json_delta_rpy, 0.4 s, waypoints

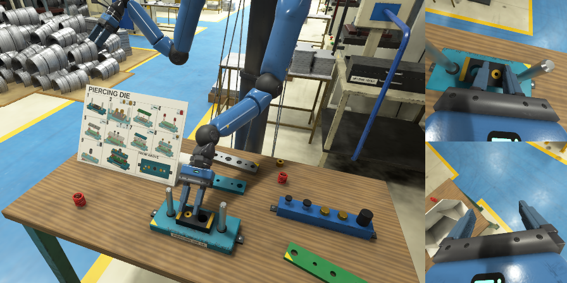R 403 -529 366, 70 -16 -69, -23 -97 0, 94. L 626 254 71, 70 31 -65, 40 -92 -1, 32. Base. Camera 960 608 650, -63 -52 -57, -65 76 3

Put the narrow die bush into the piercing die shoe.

{"right": {"position": {"x": 0.0, "y": -0.7, "z": -0.4}}, "left": {"position": {"x": -65.1, "y": -1.4, "z": 17.1}, "rotation": {"roll": -2.4, "pitch": 2.4, "yaw": 6.7}, "grip": 0.38}, "base": {"forward": 0.1, "left": -0.1, "turn_left": 0.0}}
